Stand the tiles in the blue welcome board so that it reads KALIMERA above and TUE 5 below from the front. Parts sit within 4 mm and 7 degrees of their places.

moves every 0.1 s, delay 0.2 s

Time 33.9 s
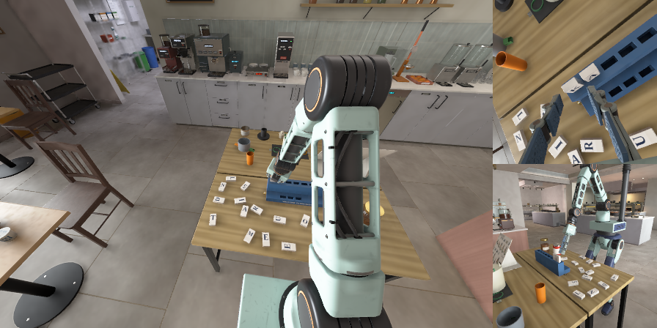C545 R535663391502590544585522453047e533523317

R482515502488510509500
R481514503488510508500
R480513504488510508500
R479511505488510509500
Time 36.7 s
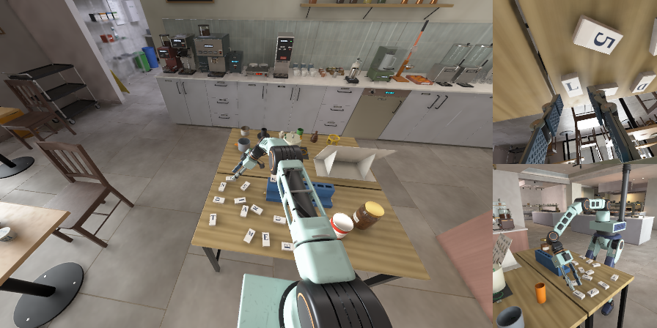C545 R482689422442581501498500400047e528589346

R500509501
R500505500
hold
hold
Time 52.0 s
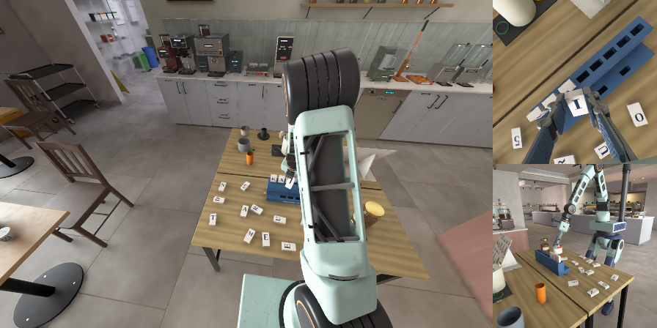C545 R558656387521590539584504445031e523522315

R516493509512486498500
R515504509513487499500
R514513509513488500500
R511517507512490501500
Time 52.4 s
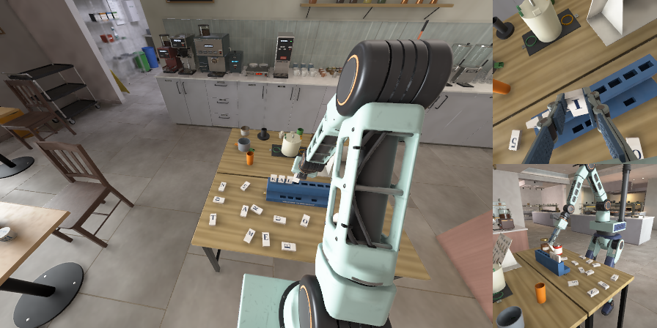C545 R566651391515580558593508465031e542518310

R508516505510492501500
R504511502507495500500
R502506501504497500500
R501503500
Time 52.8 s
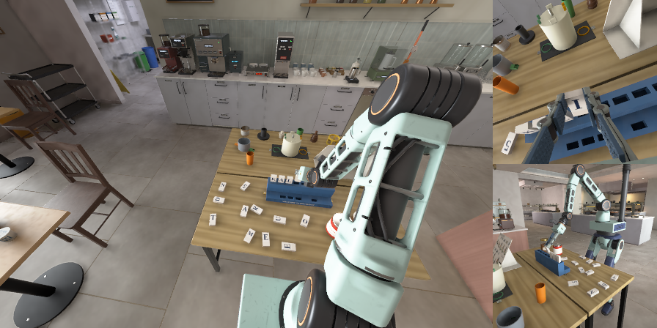C545 R571658394506569572597512480031e562526313

hold
hold
R500500500
R500501500
R500505500500500499500
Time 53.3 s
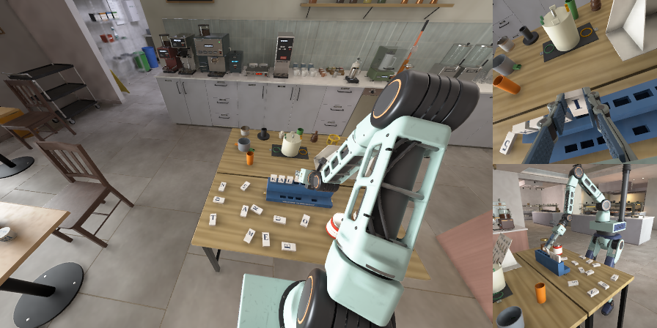C545 R571659394505568574598513482031e565528315

R500510500
R500509501500501499500
R500505501
R500503500501500499500
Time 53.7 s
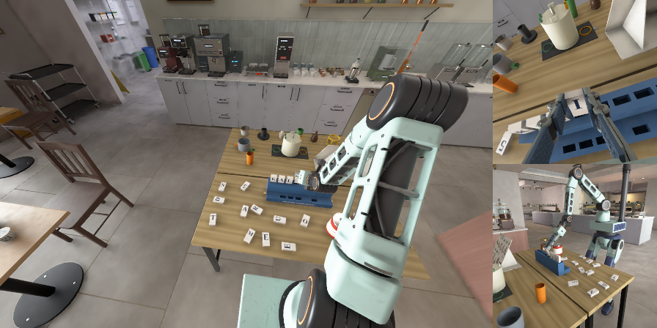C545 R571662394505568574598512482031e565530316

R501502500502500499500
R500503498506499498500
R499504495509499496500
R498507494511500495500
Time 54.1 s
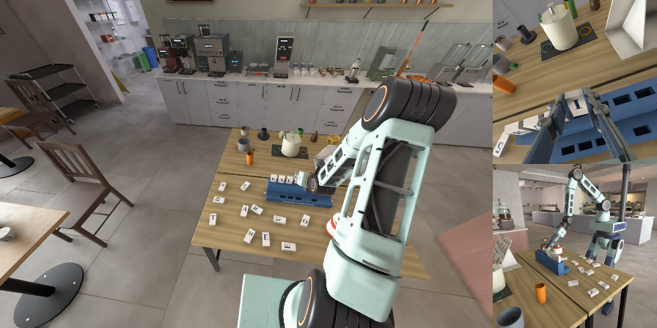C545 R571663394506566575598511482031e564532318

R498508494512500495500
R499509495510500496500
R499509496507500497500
R500506498504500498500
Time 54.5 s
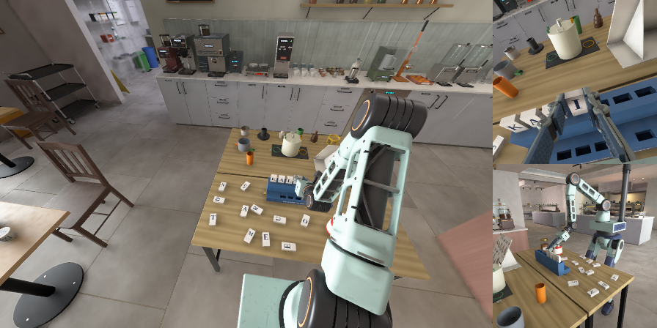C545 R570666391510551585599507485031e566541325

hold
hold
R501501500499500499510
R501501500500500499505
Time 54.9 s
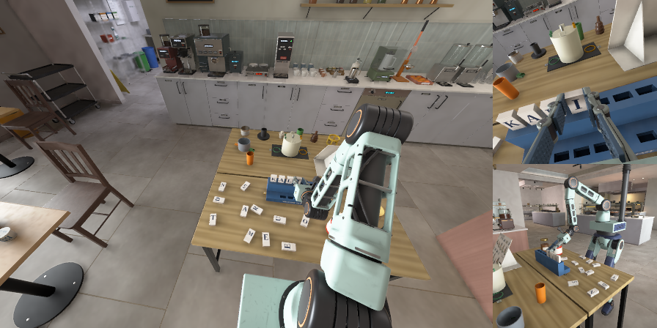C545 R569668391511546588599505485031e567548328

R500500500500500500500
R499500500
R499499499
R499495497
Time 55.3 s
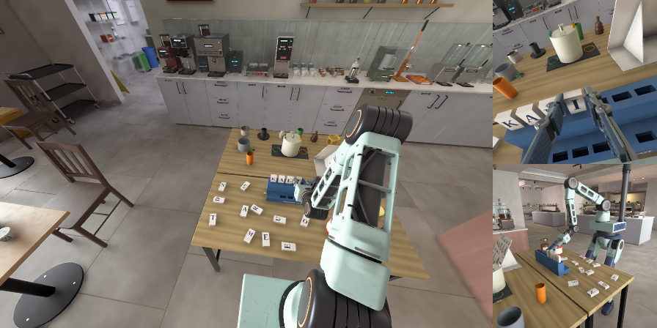C545 R570668390511546588599505485036e567548328

R499489494
R499478490
R498473488499500500511
R491490487493501502500
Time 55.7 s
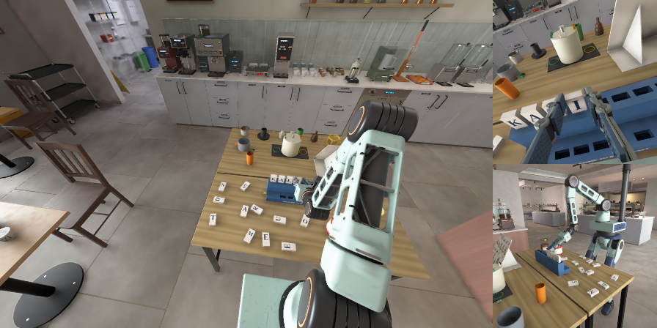C545 R569665388511547588599505485036e567545327

R484513487486502505500
R480523487482503506500
R479523486482503505500
R478521485482503505500
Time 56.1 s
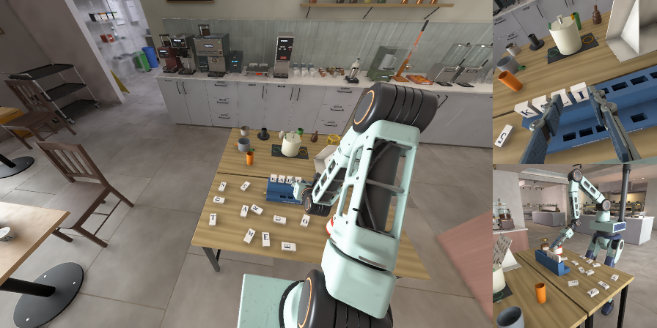C545 R565663383510559580598507482047e563535322

R478520484482503505500
R478520482482502506500
R477519481482502506500
R477517481482503505500
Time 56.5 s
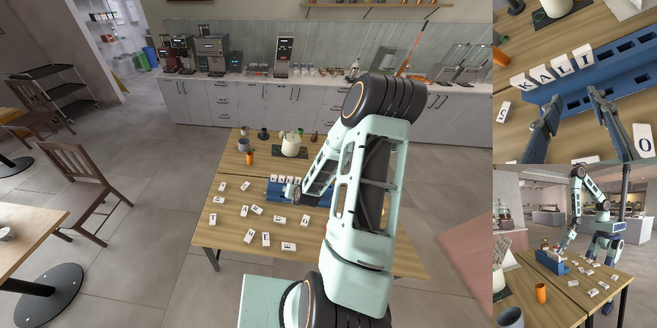C545 R555673376508579561597510476047e555531321

R476515481482503505500
R476514480482502505500
R477513479482502505500
R475512479482503506500
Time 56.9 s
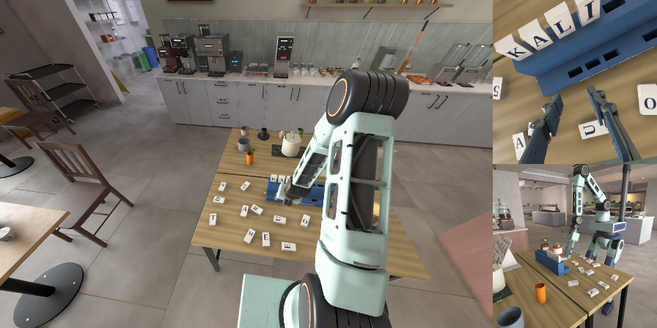C545 R545680368502592538594510469047e548530322

R476510479483503506500
R476508478483502505500
R475507478482503505500
R474506479482503505500
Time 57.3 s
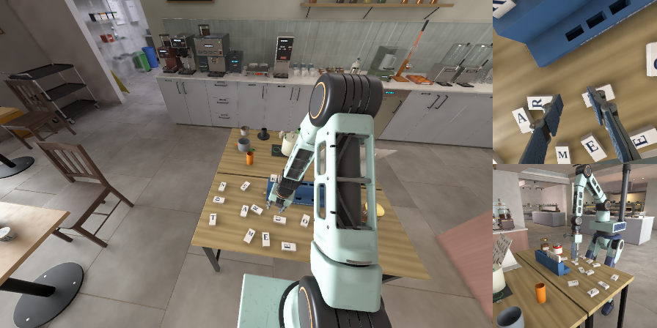C545 R533685359495599513592510462047e540531324

R474506479482502506500
R474505479483502506500
R475504480483503505500
R474502480482503505500
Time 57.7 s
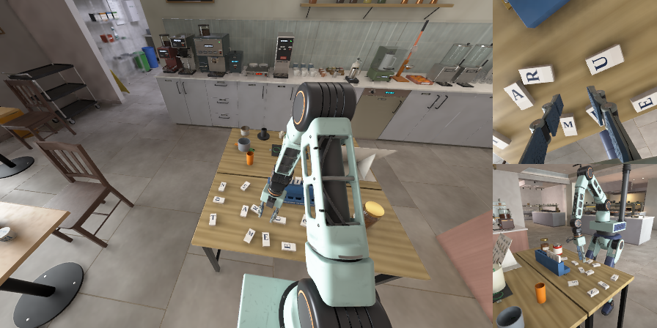C545 R522687350486598486590506457047e534536328

R474501481483503506500
R479500484486502505500
R483499488489502504500
R489499492492501503500
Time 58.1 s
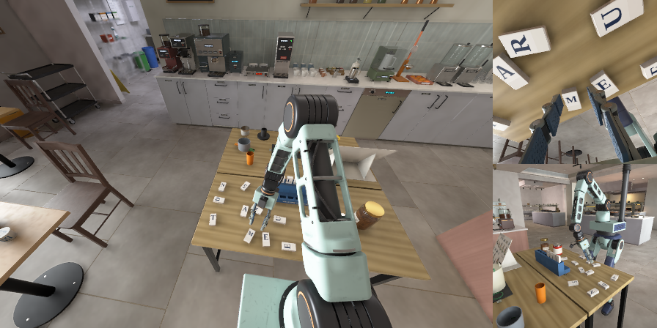C545 R511688341478590463588502452047e531543333

R494500496495501502500
R497500498
hold
hold
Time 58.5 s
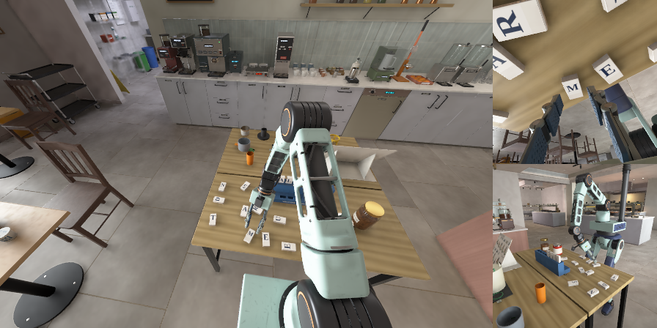C545 R506688338474585454587499450047e531548336

hold
R500511502501500500500
R500520503501500500494
R500521502
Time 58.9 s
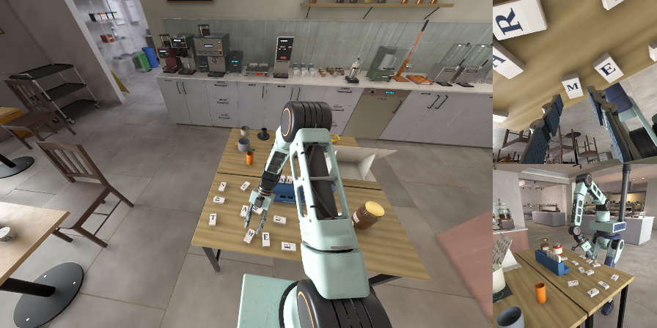C545 R506688338474585454587500450047e531548336

R500517501501500500491
R500510500
R500504500
hold
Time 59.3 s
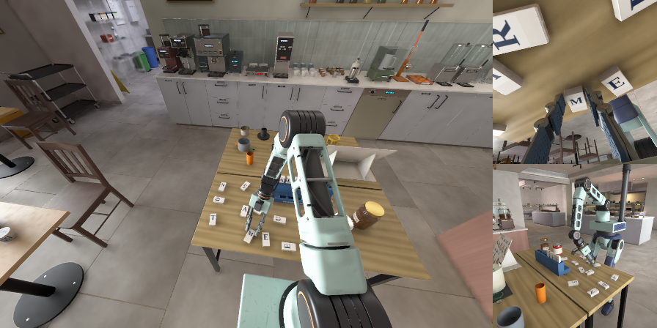C545 R506697339474585455587500450038e531555339

hold
R500500500500500500486
hold
hold
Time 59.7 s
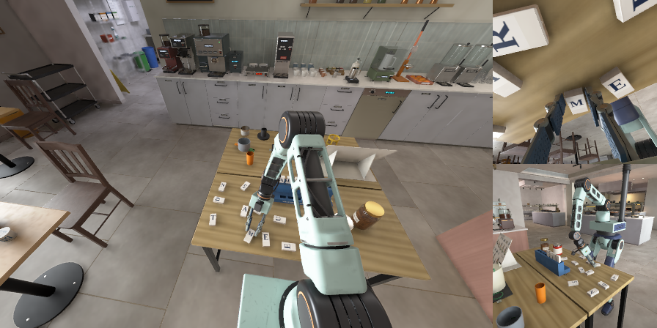C545 R506697339474585455587500450036e531556339

hold
hold
R500500500500500500490
hold
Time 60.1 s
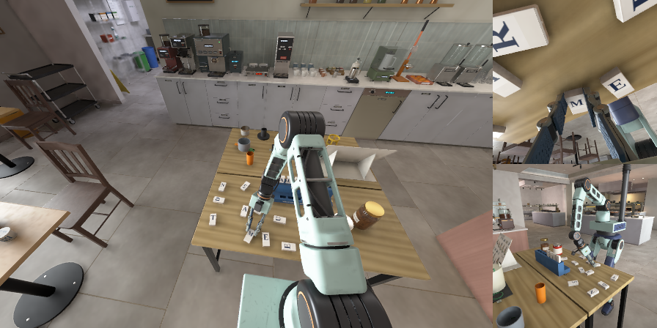C545 R506697339474585455587500450031e531556339

hold
R500491500
R502481501
R512477505503499496500
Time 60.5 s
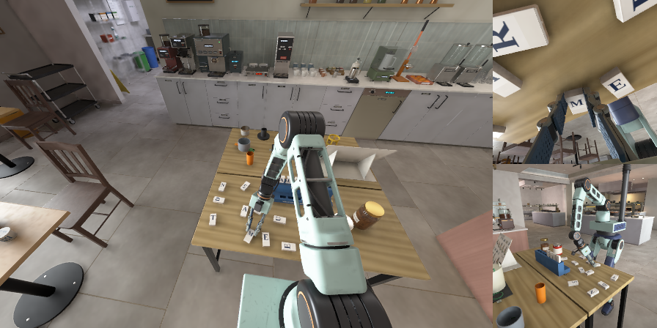C545 R506697339474585455587500450031e531556339

R524478510506498492500
R534477514509497489500
R540476517511496488500
R544478519512495487500
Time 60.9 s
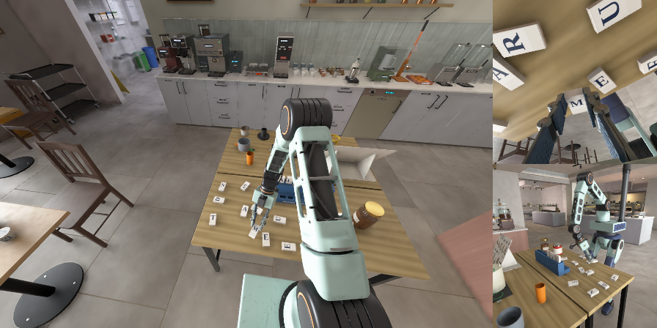C545 R513687342481590461587497452031e530546334

R544483520511495487500
R543487522512494488500
R544488523513493488500
R542488524514493490500
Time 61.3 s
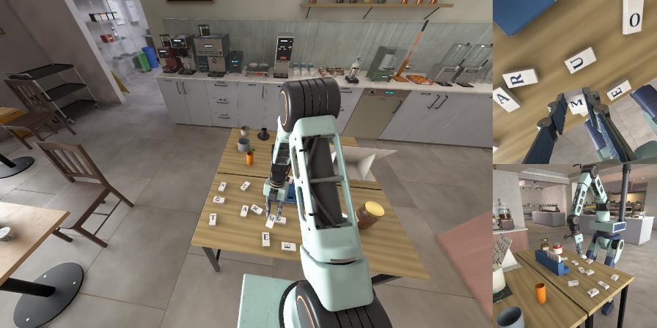C545 R532678350501597477589489456031e526534326

R541487526515493491500
R539486527515492493500
R536485528516492495500
R533484528517493497500
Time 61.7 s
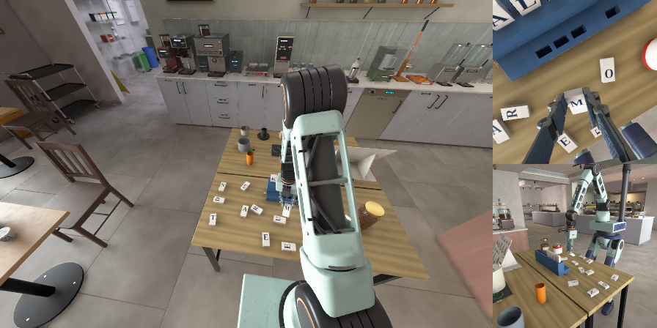C545 R551673361516599499592484463031e524528321

R530483528517493498500
R526482528517493500500
R524482527517494502500
R522481526517494503500
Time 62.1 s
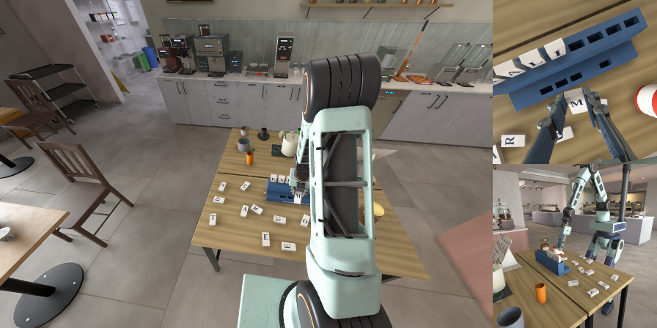C545 R565666373519595526595489470031e531523317

R520481526517495504500
R518486525517496505500
R518492524518496505500
R515501519515496505500
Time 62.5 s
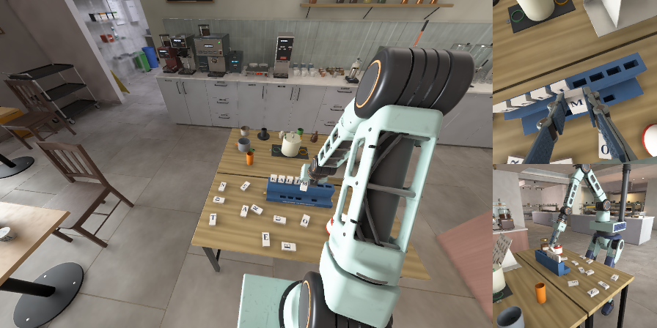C545 R575658384513586550597499476031e551520311

R511506515512497504500
R507507510508499503500
R504505505504500502500
R502502502502500501500
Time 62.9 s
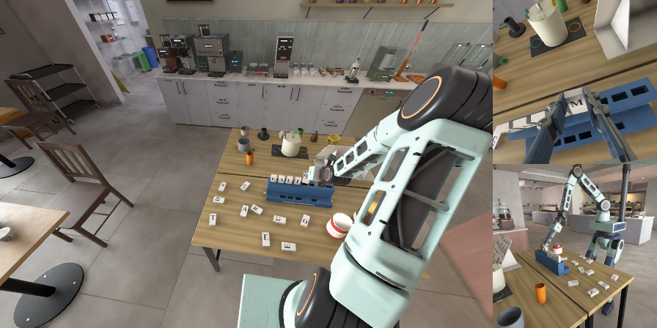C545 R581658392505574567598510482031e571526308

hold
hold
hold
R500505498
R500510498500500499500
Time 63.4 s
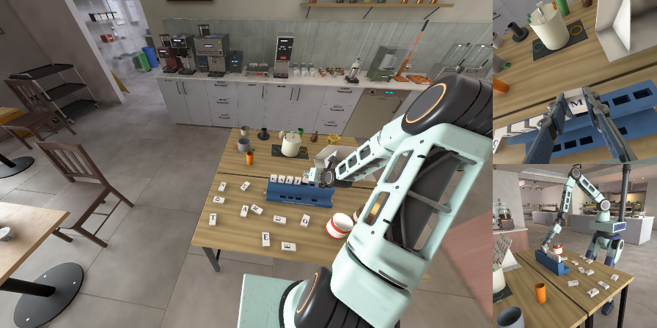C545 R582659393504572569598511482031e575529308

R500510499
R500506500
R500503501500500499500
R500502500502500499500
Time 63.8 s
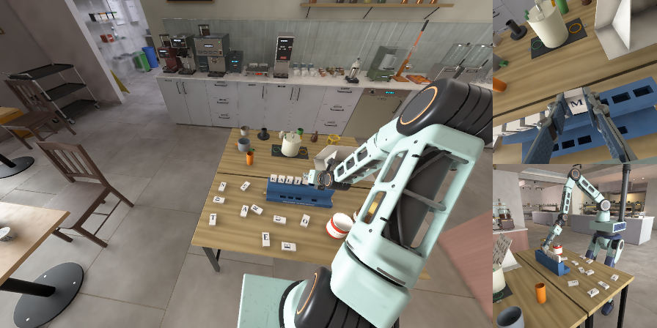C545 R582663392505572569598511482031e576531310

R499502498506500498500
R499504495510500497500
R498507494511500495500
R497509493511499495500
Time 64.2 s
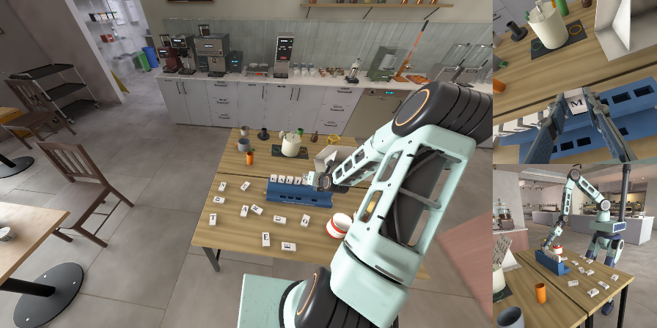C545 R582663392506569572598509483031e575532312

R498508494510499496500
R499509495508500497500
hold
R500502499501500499500
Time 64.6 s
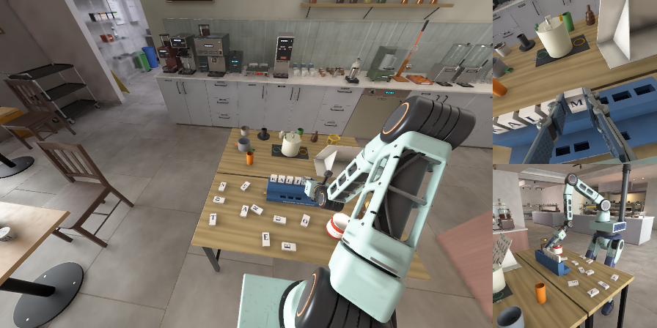C545 R580667389510556583599505485031e578541318

hold
hold
R500501500499500500510
R501501500499500500505
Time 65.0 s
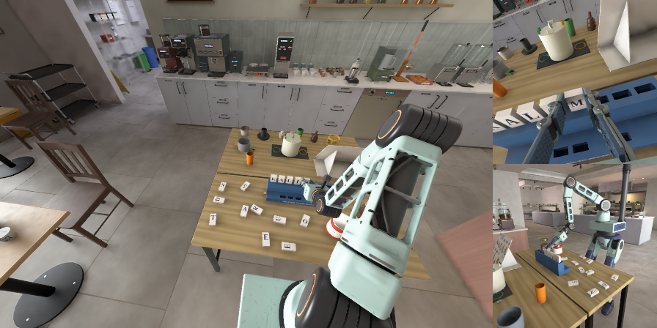C545 R580668389511552585599504485031e579545320

hold
R499500500
R500499499
R499495497
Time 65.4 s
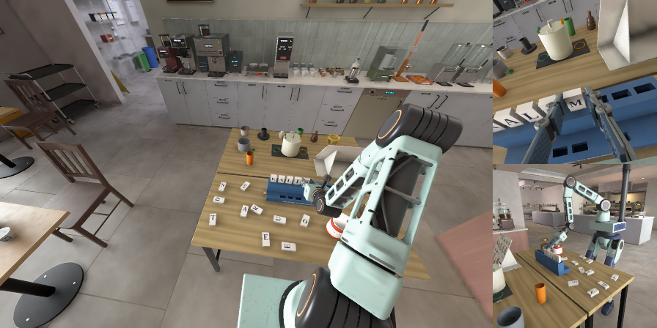C545 R580668389511552585599504485036e579545320

R499489494
R499478491
R499471489499500500511
R495482486494496498500
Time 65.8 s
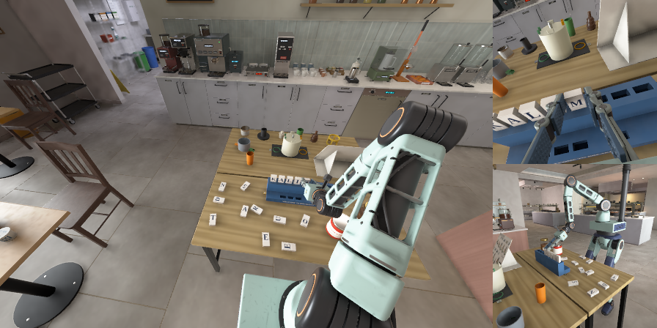C545 R580666387511553584599504485036e579542318

R491499485488492496500
R490508485486491495500
R490508485485491495500
R490508484485490495500
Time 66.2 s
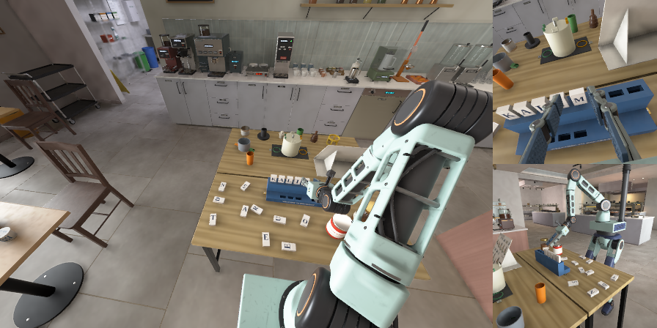C545 R578659381508560580600500491047e574530311

R490508484485490495500
R490508484485490495500
R490507484486490496500
R490508483486489496500
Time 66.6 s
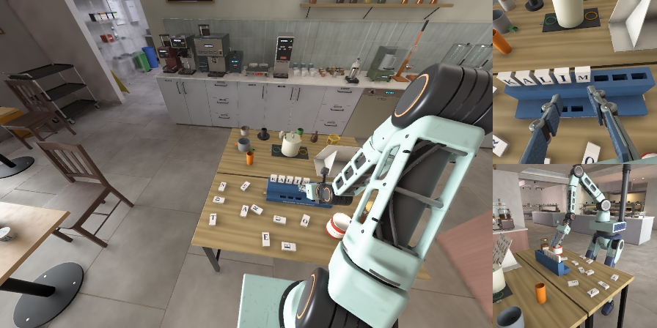C545 R573663374502576565599492506047e568524308

R490508483486489495500
R489508484486489495500
R489508483487488496500
R490508482487488496500
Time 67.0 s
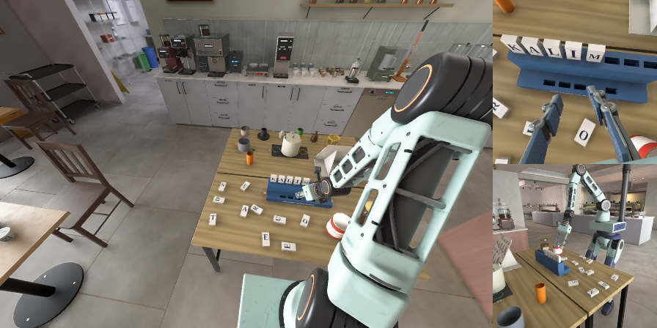C545 R569666367499588547596488524047e564521307

R490508482487488495500
R488508482488487495500
R488509481488487495500
R489508482489487495500
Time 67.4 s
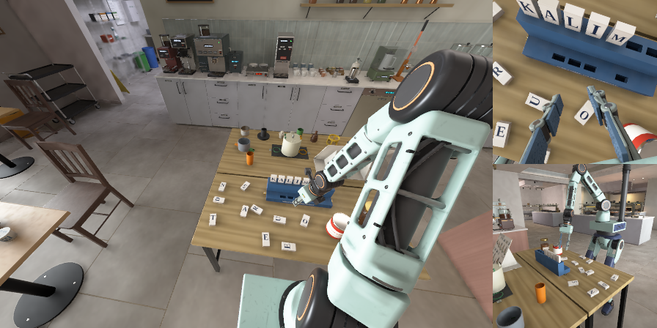C545 R564670360498596529589489543047e563521307

R489509481489486494500
R489509480489486494500
R488509480490487494500
R488509480491486493500
